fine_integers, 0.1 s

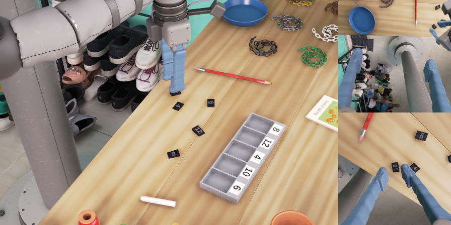R 457 47 817, 0 0 -100, 83 -56 0, 27. L 396 233 1085, 0 0 -100, 0 -100 0, 124. Camera 958 -594 1479, -46 57 -68, 80 59 -5
45684,4686,81749,27713,14740,-56,2701,39643,23293,108537,31404,34,-15,12400

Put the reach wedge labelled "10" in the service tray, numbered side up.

45732,4677,81400,27737,14760,-25,2701,39648,23281,108542,31404,32,-13,12400
